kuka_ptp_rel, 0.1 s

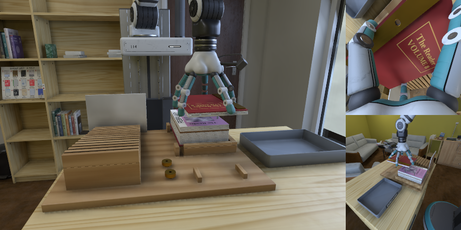R joints -17 46 94 0 40 104, 608 164 162, -1 0 -100, 4 -100 0, 157, tips 0 -88 147, 113 -36 129, 48 71 148, -48 71 147, -112 -36 129. Torso joints 866. Base. Camera 1215 17 303, -96 10 -26, 10 99 -1

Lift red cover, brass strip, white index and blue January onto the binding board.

PTP_REL {A1 0.54, A2 2.90, A3 -5.70, A4 0.00, A5 2.79, A6 -0.53}
GRIP(141.4)
